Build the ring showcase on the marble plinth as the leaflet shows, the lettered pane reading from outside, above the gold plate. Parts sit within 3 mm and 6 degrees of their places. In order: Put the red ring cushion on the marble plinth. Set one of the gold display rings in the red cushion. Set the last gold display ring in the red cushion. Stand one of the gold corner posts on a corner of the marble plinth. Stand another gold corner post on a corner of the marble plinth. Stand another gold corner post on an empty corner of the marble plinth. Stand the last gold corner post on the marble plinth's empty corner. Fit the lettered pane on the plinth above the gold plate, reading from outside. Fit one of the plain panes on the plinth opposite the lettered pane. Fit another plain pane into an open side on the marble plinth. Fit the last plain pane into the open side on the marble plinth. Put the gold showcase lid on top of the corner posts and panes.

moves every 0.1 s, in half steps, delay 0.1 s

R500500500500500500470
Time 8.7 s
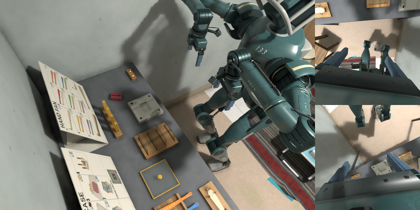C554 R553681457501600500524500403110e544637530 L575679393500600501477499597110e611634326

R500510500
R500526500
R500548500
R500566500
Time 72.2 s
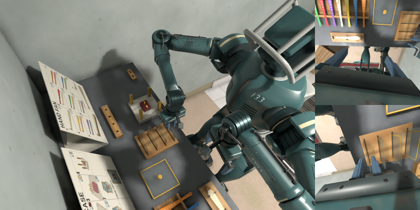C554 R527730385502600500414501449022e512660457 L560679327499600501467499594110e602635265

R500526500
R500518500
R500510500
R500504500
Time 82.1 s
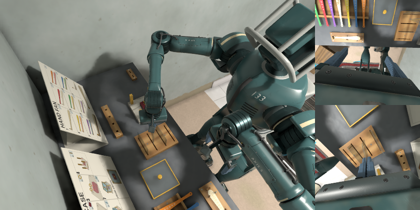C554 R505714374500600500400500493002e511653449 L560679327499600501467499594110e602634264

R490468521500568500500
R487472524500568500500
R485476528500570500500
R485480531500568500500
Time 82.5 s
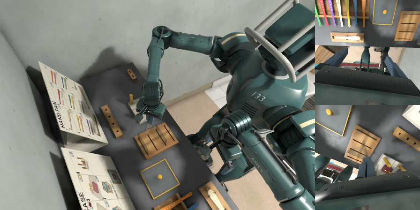C554 R502708380500600500411500545002e512650454 L560679327499600501467499594110e602634264

R484484532500568500500e506486530
R482488534499568499500e506488527
R481492535499568499500e506494527
R482494534500568500500e506496527
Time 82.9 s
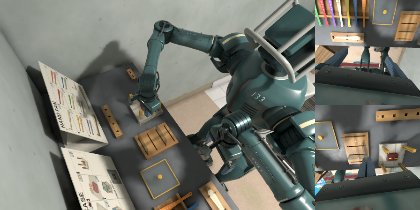C554 R498705387500600500445500583002e513648461 L560679327499600501467499594110e602634265

R482496534500568500500e508494528
R481498535500568500500
R479500536500568500500
R481500535500568500500
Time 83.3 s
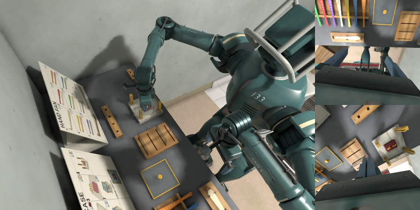C554 R494705395500600500494500600002e515647467 L560679327499600501467499594110e602634265

R481500535500570500500
R481500535500570500500
R481500535500568500500
R482500536500568500500
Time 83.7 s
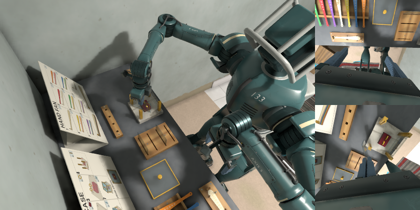C554 R490705404500600500551500586002e517648473 L560679327499600501467499594110e602634265

R479500539499568499500
R478502543499564499500
R475508546500552500500e515498530
R476514545500536500500
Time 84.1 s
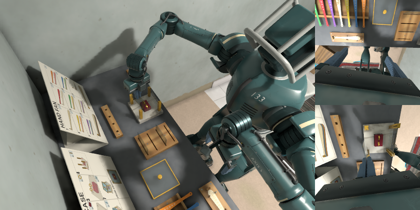C554 R485706412500600499581500559002e520648479 L560679327499600501467499594110e602634265

R485518528500518500500
R494520511
R499514501
hold
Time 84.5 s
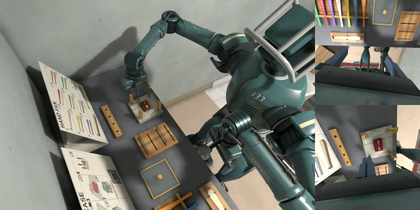C554 R483709416500600499586500552002e521650481 L560679327499600501467499594110e602634265

hold
hold
R499504499500502500500
R497508500501502499500
R499508501
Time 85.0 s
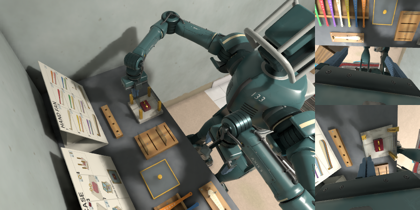C554 R483710416501600500586499551002e521650481 L560679327499600501467499594110e602634265

R500506500
R500508500
R500510500
hold
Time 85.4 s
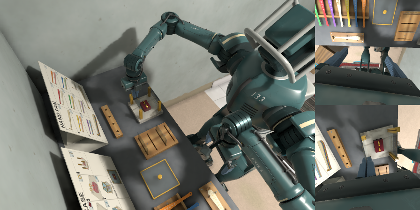C554 R483712416501600500586499551002e521651481 L560679327499600501467499594110e602634265

R500502500
hold
hold
R500516500
R500534500
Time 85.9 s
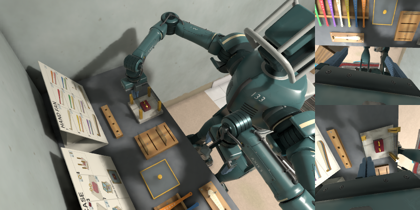C554 R483715416501600500586499551002e521651481 L560679327499600501467499594110e602634265

R500544500
R499546499
R500546500
R500542500
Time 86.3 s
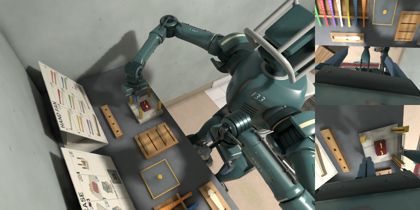C554 R483725416501600500586499551002e520655480 L560679327499600501467499594110e602634265

R500534500
R500524500
R500516500
R500510500
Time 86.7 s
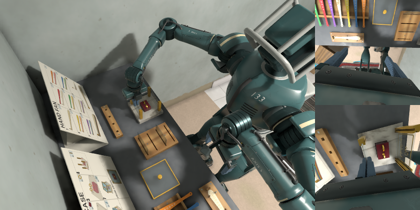C554 R483730416501600500586499551002e520658479 L560679327499600501467499594110e602634265

hold
hold
R500500500500500500513
hold
hold
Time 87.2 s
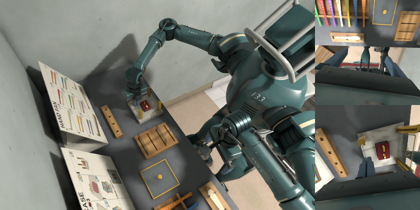C554 R483730416501600500586499551012e520658479 L560679327499600501467499594110e602634265

hold
hold
hold
R500482500500500500507
R502464496
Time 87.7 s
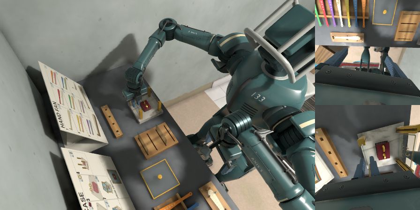C554 R483729416501600500586499551015e520657480 L560679327499600501467499594110e602634265

R506454478
R512454455e486478471
R519470427e477478447
R523488406
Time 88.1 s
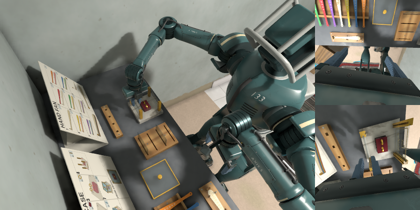C554 R485720409501600500586499551022e517653474 L560678327499600501467499594110e602634265

R528500396
R526502394
R525506396499500501500
R526512397
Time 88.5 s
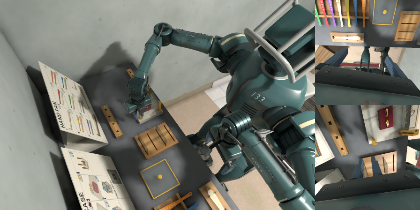C554 R491720383501600500586499551022e511654455 L560679327499600501467499594110e602634265

R526520403
R522530416
R511544448
R503552480
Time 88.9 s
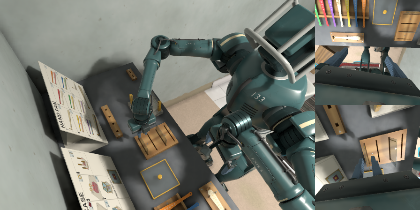C554 R495725366500600500586500551022e511658438 L560679327499600501467499594110e602634265

R500546497
R500532500
R500516500
R500504500501500501500
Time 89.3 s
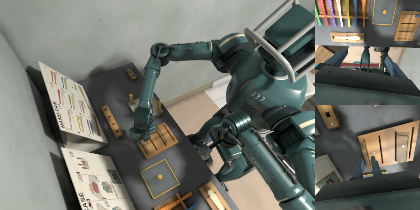C554 R495734365500600500586500551022e511662437 L560679327499600501467499594110e602634265

hold
hold
R499500501500500500478
hold
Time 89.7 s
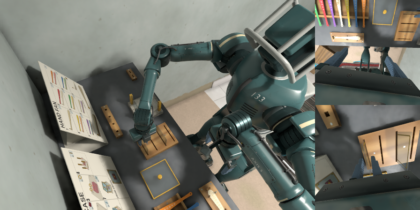C554 R495734365500600500586500551019e511662436 L560679327499600501467499594110e602634265

hold
hold
hold
hold
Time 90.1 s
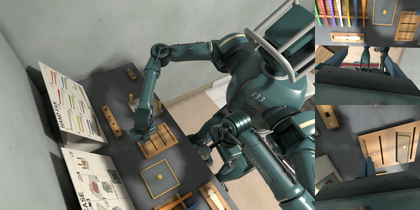C554 R495734365500600500586500551002e511662437 L560679327499600501467499594110e602634265

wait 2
R500482500
R501462501
R500440506500494500500
R498424516500486500500
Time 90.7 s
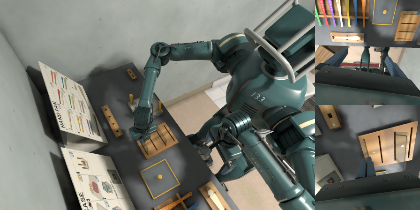C554 R495729365500600500586500552002e511658438 L560679327499600501467499594110e602634265

R496420537500468500500
R493426562500450500500
R491440580500438500500
R490458590501432499500e511476584
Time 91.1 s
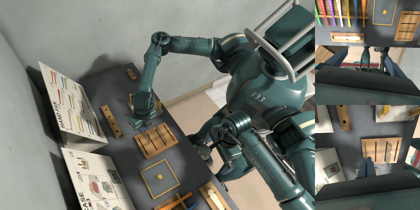C554 R494712376499600499567501574002e511650452 L560679327499600501467499594110e602634265

R488470595501430499500
R488478597503430500500
R488486597501430501500
R487490599500430500500
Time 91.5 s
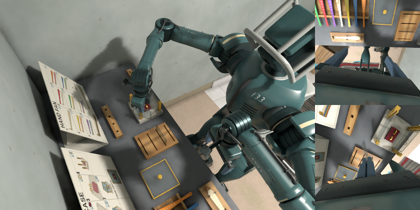C554 R492706397500600500520500598002e516648471 L560679327499600501467499594110e602635265

R488494600501430499500
R488496600503430500500
R488500595501440501500
R490504590500450500500
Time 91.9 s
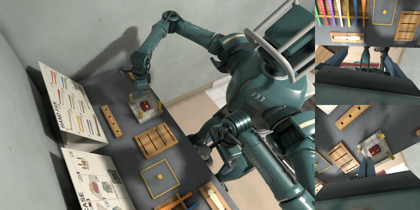C554 R489704421500600499464500593002e525651488 L560679327499600501467499594110e602635265

R491508575500466500500
R492512558501482501500
R495518535e515500516
R498522516501498499500
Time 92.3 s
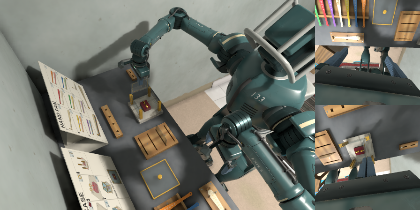C554 R488707434499600499449500586002e532652496 L560679327499600501467499594110e602635265

R498512504
hold
hold
R500506497
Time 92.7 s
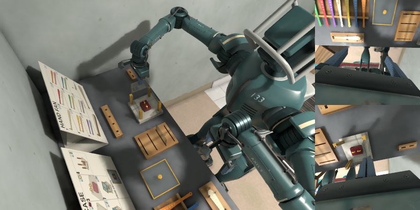C554 R488709435500600500448500586002e532652496 L560679327499600501467499594110e602635265

R500514497
R499516499
R500512500
R500506500
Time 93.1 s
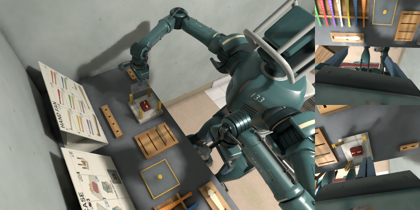C554 R488712435500600500448500586002e532653496 L560679327499600501467499594110e602635265

R500502500
hold
hold
R500516500
R500532500
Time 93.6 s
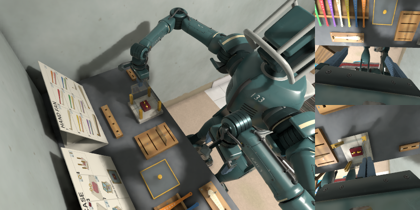C554 R488713435500600500449500586002e532654496 L560679327499600501467499594110e602635265

R500544500
R500546500
R500546500
R500542500
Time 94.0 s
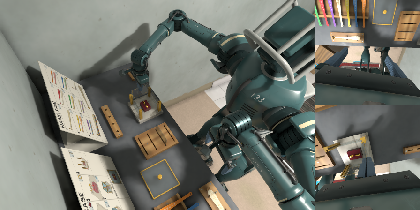C554 R488723435500600500449500586002e531657495 L560679327499600501467499594110e602635265

R500534500
R500524500
R500516500
R500510500
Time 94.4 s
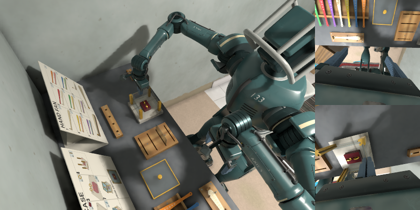C554 R488729435500600500449500586002e531658495 L560679327499600501467499594110e602635265

hold
R500502500
hold
hold
R500502500500500500513
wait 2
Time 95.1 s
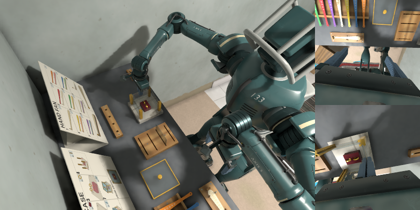C554 R488730435500600500449500586012e530659495 L560679327499600501467499594110e602635265

hold
hold
hold
R499496499499500501507
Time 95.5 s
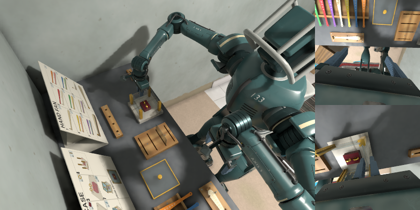C554 R488730435500600500449500586015e530659495 L560679327499600501467499594110e602635265

R500482500
R503466497500500500500
R512456480501494499500
R522456457500484500500
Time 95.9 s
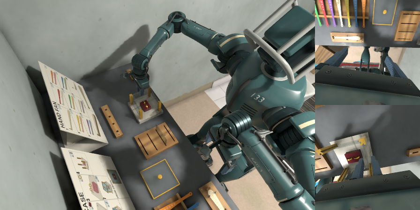C554 R489724433500600500447500585022e531657495 L560679327499600501467499594110e602635265

R533470436500462500500e478486474
R541488425501442499500e468486458
R541498422501432499500
R538498424500430500500
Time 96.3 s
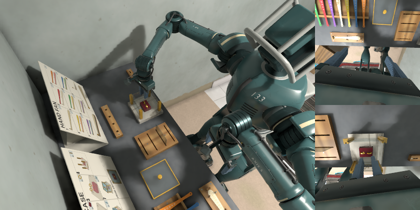C554 R496720419500600500423500564022e524655487 L560679327499600501467499594110e602635265

R540498426500430500500
R540502426500430500500
R540504426500430500500
R538504427500430500500
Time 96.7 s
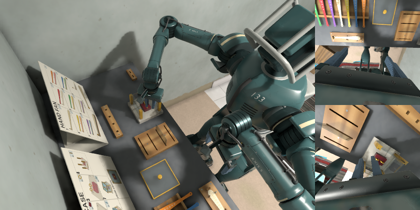C554 R504720403500600500401500514022e517655474 L560679327499600501467499594110e602635265

R537504426500428500500e476496434
R538510424500430500500
R540520426500444500500
R538532430500458500500
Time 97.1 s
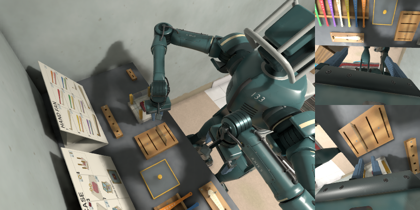C554 R514722384500600500409500458022e512656458 L560679327499600501467499594110e602634265

R524546455499476501500
R507554482
R500546497
R500532500
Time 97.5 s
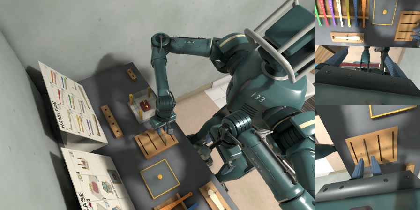C554 R517732378500600500414500448022e511661451 L560679327499600501467499594110e602634265

R500516500
hold
hold
R500500500500500500478
hold
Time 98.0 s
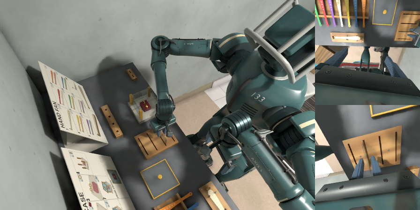C554 R517735378499600500414499449022e511662451 L560679327499600501467499594110e602634265

hold
hold
hold
hold
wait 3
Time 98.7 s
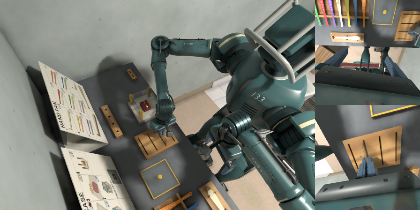C554 R517735378499600500414499449002e511662451 L560679327499600501467499594110e602634265

hold
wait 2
R500482500
R499460501500502500500
R498438504500514500500
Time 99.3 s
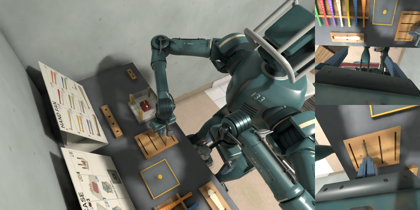C554 R517729378500600500413500450002e511660452 L560679327499600501467499594110e602634265

R497426508500528500500
R494428514500546500500e502462517
R490436521500562500500e505460523
R487448532500568497500
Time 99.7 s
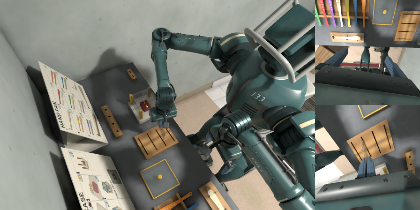C554 R515714382499600500401499487002e512652456 L560679327499600501467499594110e602635265

R484456541500570497500
R478464546500570500500
R476472550500570500500
R476482553500570500500
